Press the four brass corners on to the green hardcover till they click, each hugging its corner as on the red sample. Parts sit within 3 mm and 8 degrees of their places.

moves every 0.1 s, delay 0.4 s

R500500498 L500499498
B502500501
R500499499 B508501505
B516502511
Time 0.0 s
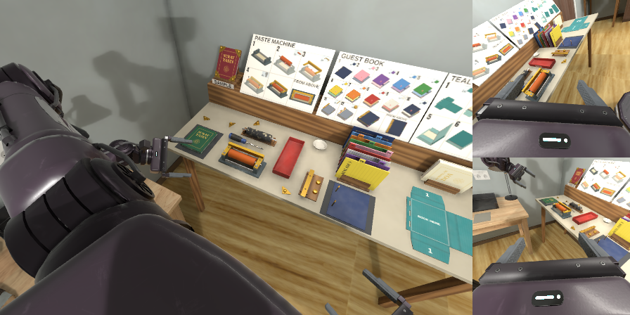C550 R564643271452533582583485554110e603577151 L461646370591536521503543410110e410553323

B524503517
R502501502 B531504521
B538505525
B544506529
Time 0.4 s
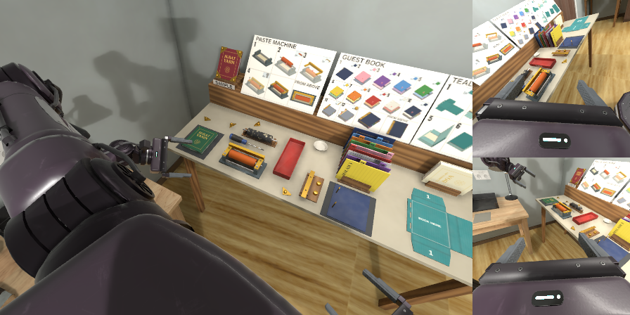C550 R565643272452533582583485554110e603577151 L461646371591536521503544410110e411553324

B548506532
B551507535
B553508536
B555508537
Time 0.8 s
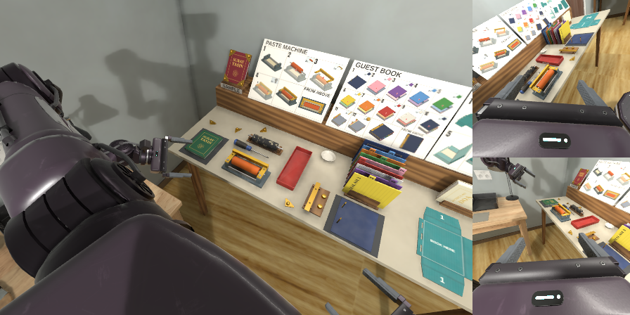C550 R564643272452533582583485554110e601577149 L461646370591536521503543410110e410553323

B555508537
B554508537
B551507535
B548506533
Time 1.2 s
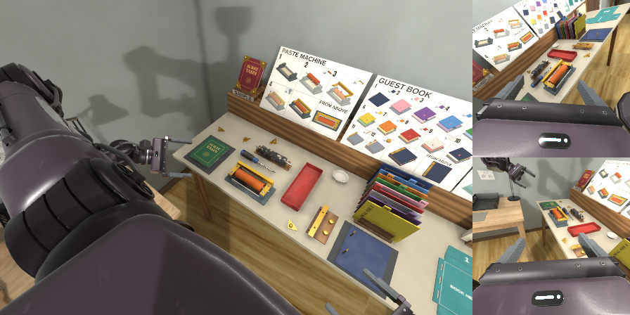C550 R564643272452533582583485554110e600577148 L461646370591536521503543410110e409553322

B544506530
B538505526
B531504521
B525503517
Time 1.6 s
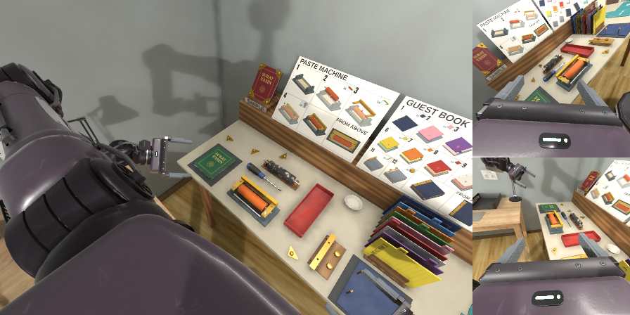C550 R564643271452533582583485554110e600577147 L461646370591536520503543410110e409553322

B518502512
B510501506
hold
hold
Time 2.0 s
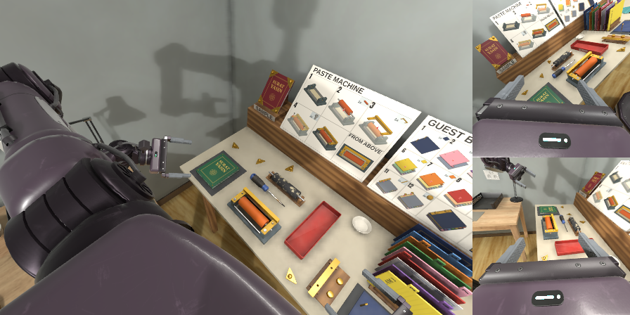C550 R564643271452533582583485554110e602576150 L461646369591536520503543410110e409553322

hold
hold
hold
R501500500 L501500500
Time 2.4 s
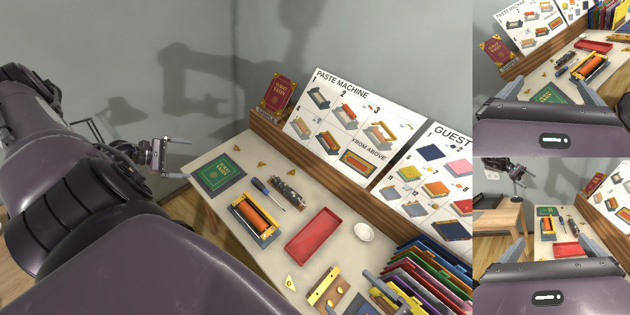C550 R564643271452533582583485554110e602576150 L461646369591536520503543410110e409553323

hold
Re500501499 Le499499499
Re501503499 L499498497e499499498
Re501504498 L500497498e498499498
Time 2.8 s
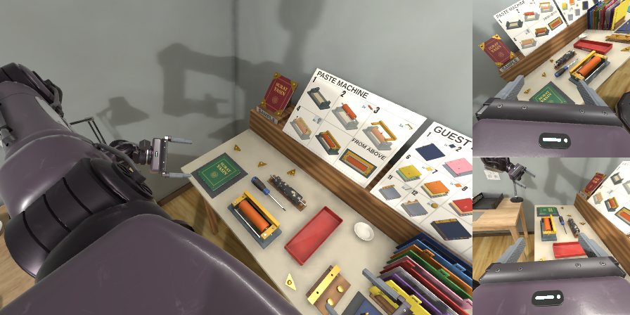C550 R564643272452533582583485554110e603577151 L461646370591536521503543410110e410553323

Re501504498 Le498499498
R501499499e501505497 Le498500497
Re501506497 L500499499e498501496
Re500507496 Le498501496
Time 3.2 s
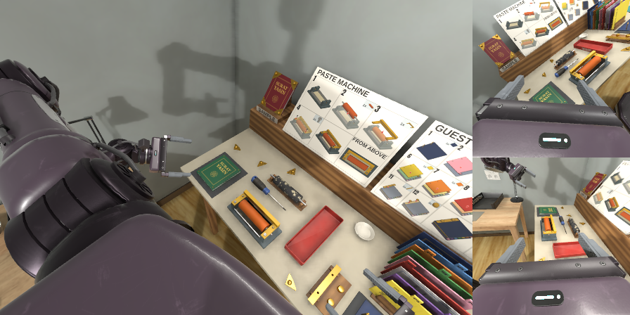C550 R564642271452533582583485554110e603576151 L461644370591536521503543410110e410551323

R500498498e500507496 Le498501495
Re501508496 Le499502494
Re500508496 Le499502494
Re500508497 Le499502494
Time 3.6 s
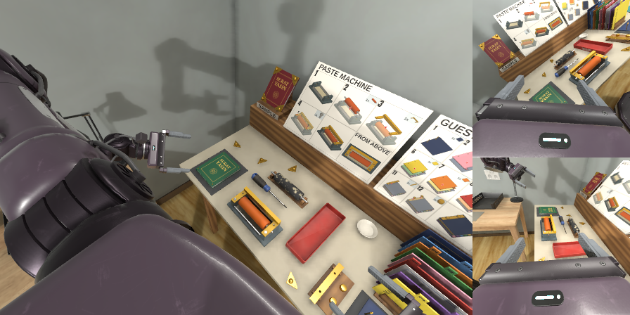C550 R564635271452533582583485554110e603572149 L461638370591536521503543410110e409545321

Re500508497 Le500503494
Re499509496 Le500504494
Re499509496 Le500503494
Re499507497 Le501503494
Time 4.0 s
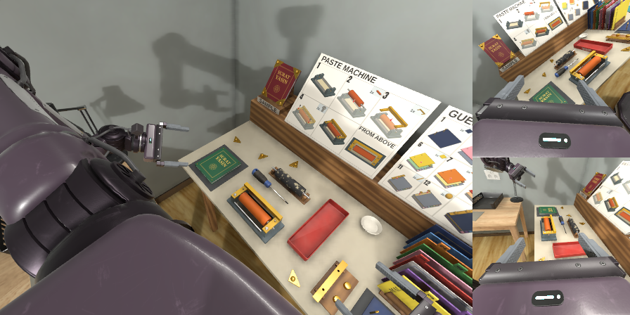C550 R564627271452533582583485554110e603566148 L461630370591536521503543410110e408538319

Re499508497 Le501504494
Re499508497 Le501505493
Re498509497 Le501505492
R500499499e498510496 Le502506492
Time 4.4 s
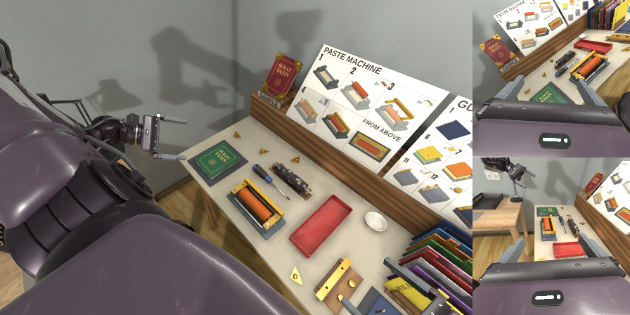C550 R564619271452533582583485554110e603561146 L461621370591536521503543410110e408530316

Re497510496 Le502506492
Re498509497 L500499498e501506493
R500500499e498507498 Le501505495
Re499505499 L500500499e501504497
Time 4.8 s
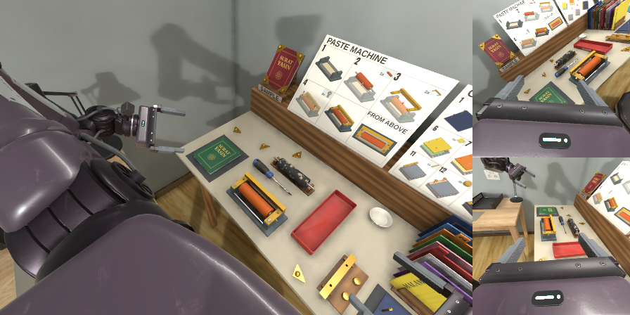C550 R564610271452533582583485554110e602556144 L461613370591536521503543410110e409524313

Le500503497
R500500498
hold
hold
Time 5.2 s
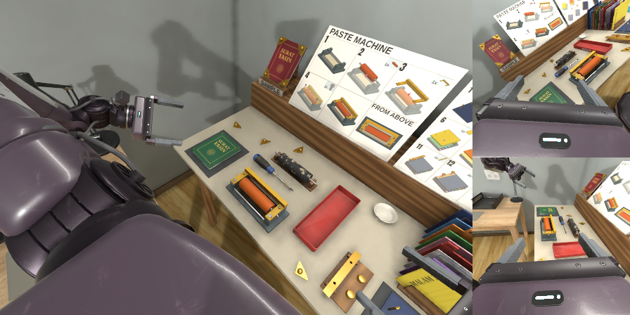C550 R564603272452533582583485554110e601552143 L461606370591536521503543410110e410519310

hold
L512504502500500500460
L526509505499499501460
L536512508498498502460
L542514510498498502500
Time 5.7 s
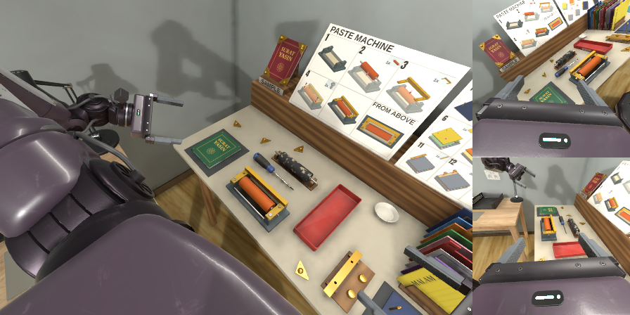C550 R564602271452533582583485554110e601552143 L461605370591536521503543410110e409519309

L545515511498498502460
L545515511498497502460
L544515511498497502470
L544515511498498503500
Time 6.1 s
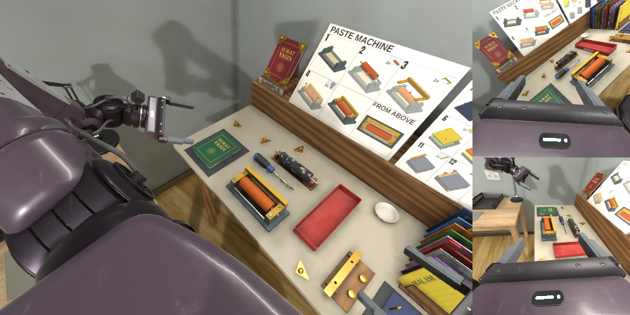C550 R564602271452533582583485554110e601552143 L469608372591537521504542409105e411520312

L544515511498498503500
L543515511498497503500
L542515511497496503500
L541515510496495504500
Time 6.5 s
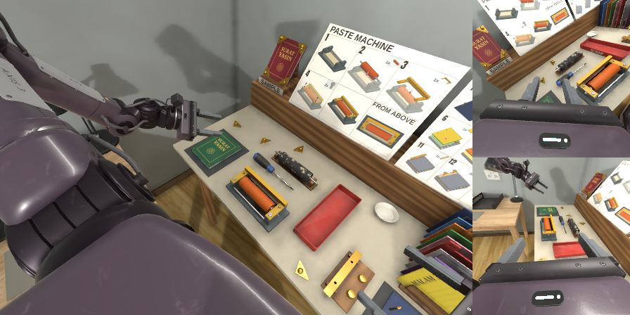C550 R564602271452533582583485554110e600552142 L488614378589540522506539408047e412526318

L540516510495494505500
L539516510494493506500
L537517510493492507500
L535517509491491508500
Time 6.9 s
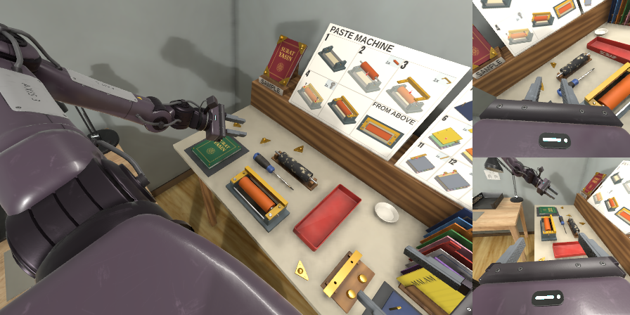C550 R564602271452533582583485554110e600552142 L510623384586545524508535407039e412539324

L534517508490491509500
L533516508490490509500
L532516507490490510500
L531516507490490510500
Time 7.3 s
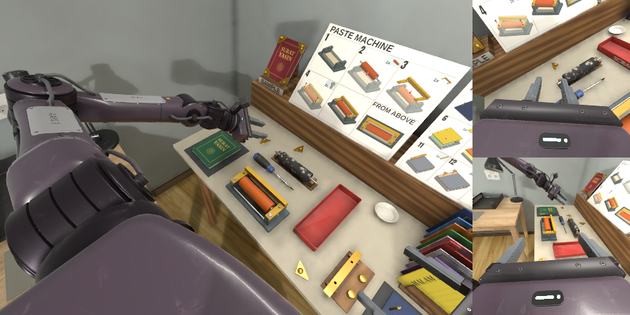C550 R564602271452533582583485554110e600552142 L528630389579554528515528405039e416563328

L531515507490490509500
L532517507490490509500
L533519508490489509500
L534520509491490509500
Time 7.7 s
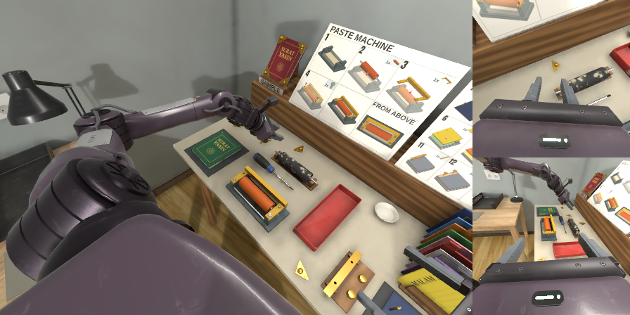C550 R564602271452533582583485554110e600552142 L541637393569566529525517405039e432582333

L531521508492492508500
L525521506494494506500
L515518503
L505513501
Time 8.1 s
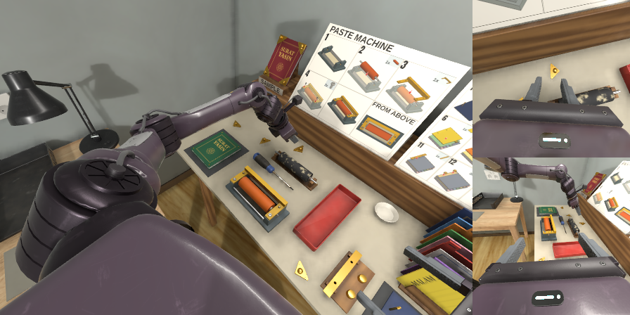C550 R564602271452533582583485554110e600552142 L555645397554580527537506407039e457588338

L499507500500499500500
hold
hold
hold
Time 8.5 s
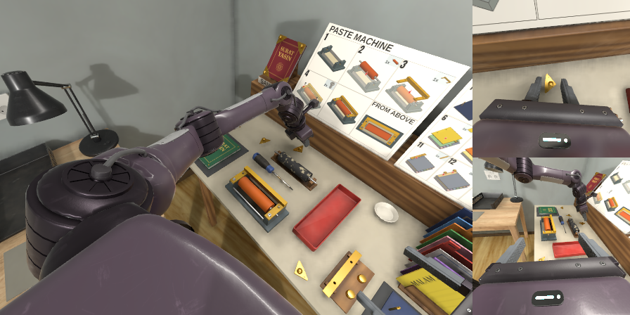C550 R563602271452533582583485554110e599551142 L568655400543588522547500412039e479586337

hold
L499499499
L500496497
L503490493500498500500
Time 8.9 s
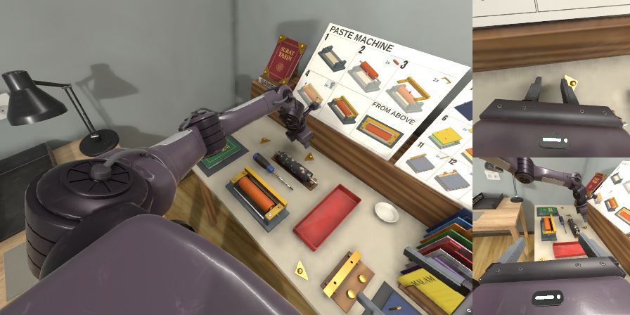C550 R564602271452533582583485554110e600551142 L569657400542588523547500412039e481586337

L508488486500495500500
L515491476500492500500
L519496471500491500500
L519500472500492500500
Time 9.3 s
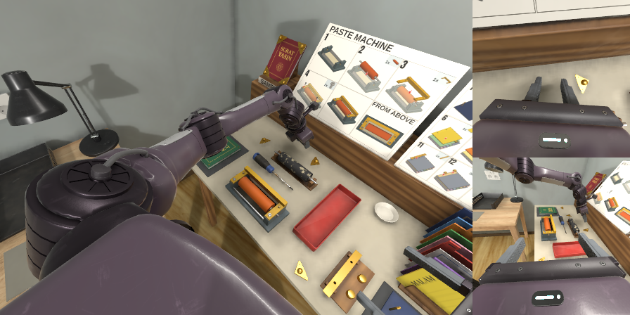C550 R564602271452533582583485554110e600551142 L569657400542588523547500412039e481586337

L515505478500494500500
L508509487500496500500
L503508493500498500500
L499503498
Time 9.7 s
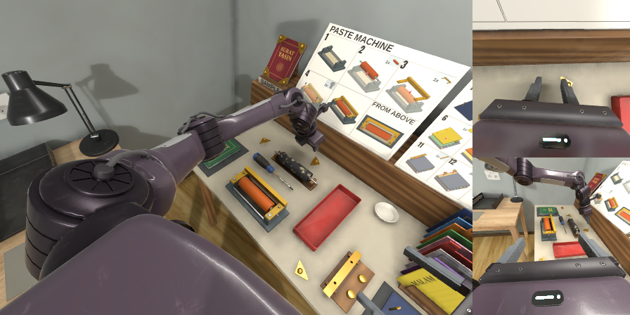C550 R564602271452533582583485554110e600551142 L575654391540588527556500417039e481589335

hold
hold
hold
hold
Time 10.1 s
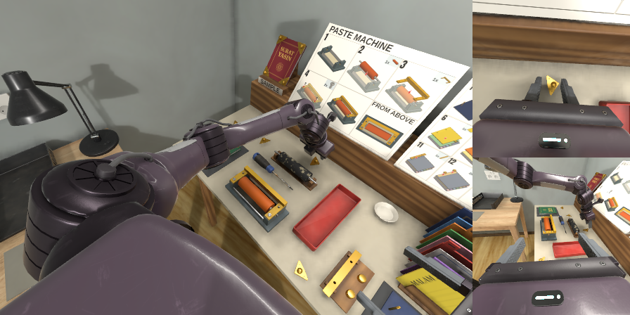C550 R563602271452533582583485554110e599551142 L580657385538588530562500421039e483591333

hold
L498498499
hold
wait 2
L501507497500499500492
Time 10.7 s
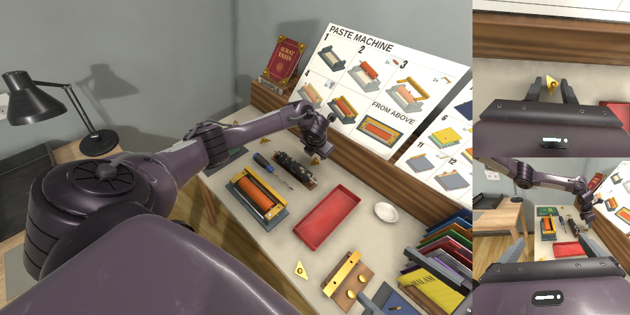C550 R564602271452533582583485554110e600551142 L579657385538588530562500421039e483591333

L504515495
L503517496
L500513498
L498507499
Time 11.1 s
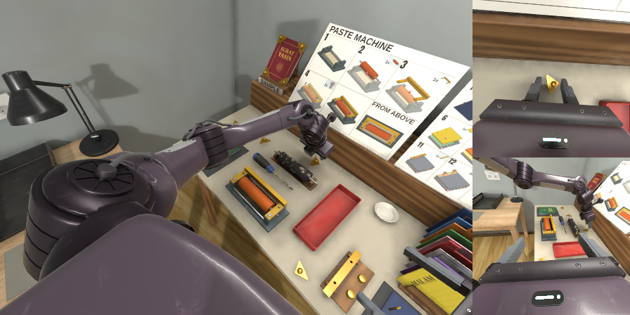C550 R564602271452533582583485554110e600551142 L579657385538588530562500422039e482591333

hold
hold
L499499500500500500470
hold
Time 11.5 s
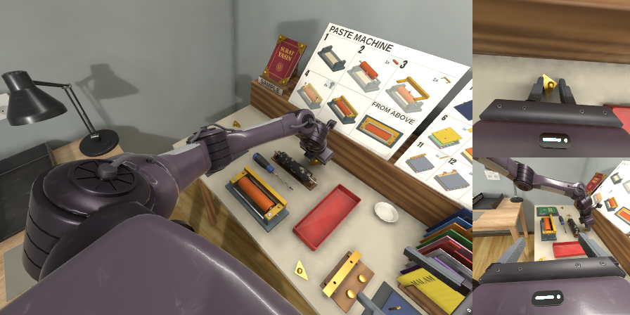C550 R563602271452533582583485554110e599551142 L581663384537588530562500422031e484593332

L499499499
hold
hold
hold
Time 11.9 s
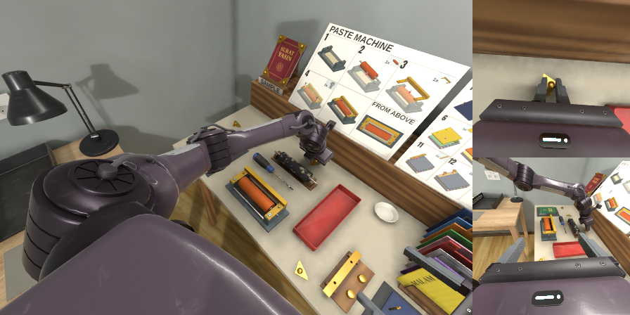C550 R564602271452533582583485554110e600551142 L581664384537588530562500422014e485593332

L499486499e500501501
L498471500500499500500
L494458501500497500500
L488452502500494500500
L474457505500492500500
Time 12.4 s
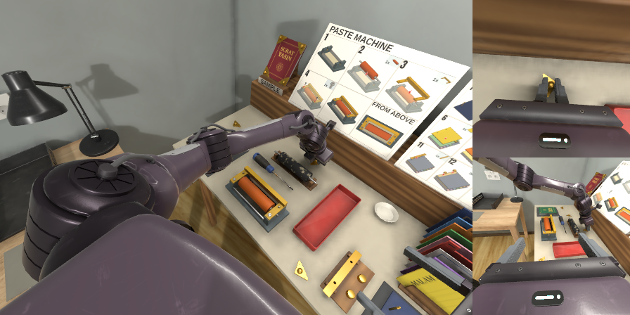C550 R564602271452533582583485554110e600551142 L581663383537588530562500422013e484593331

L460467509500491500500
L450484512499491500500
L446497512499490500500
L445504512500489500500
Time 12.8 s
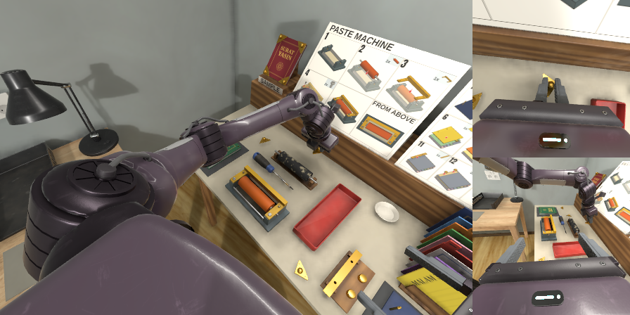C550 R563601271452533582583485554110e599551142 L578647384536588532566500425013e481591334

L444505512500489500500
L444506512499489500500
L445506512500489501500e465499495
L445506512500490501500
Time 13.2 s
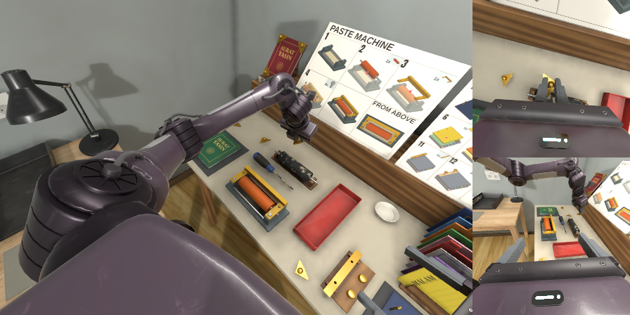C550 R564601271452533582583485554110e600551142 L556639389531587537577500437013e467590336

L446506512500490500500
L447509512500491500500
L449513511500492500500
L458520509500493500500
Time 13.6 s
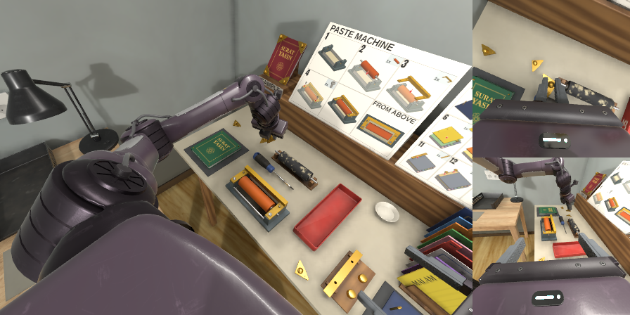C550 R564601271452533582583485554110e600551142 L532642395524588542587500450013e449590335

L469526506500495500500
L484524503
L495518500
L499509499
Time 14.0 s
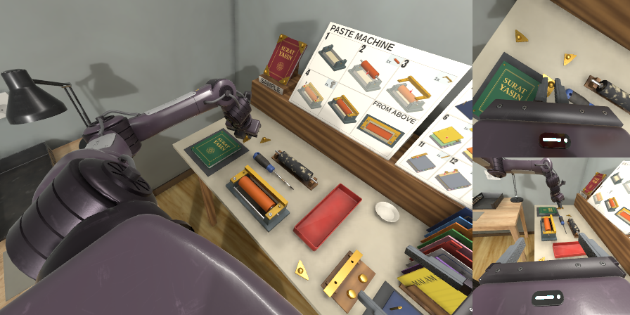C550 R564601271452533582583485554110e600551142 L509647400518588544593500462013e432585332

hold
hold
hold
hold
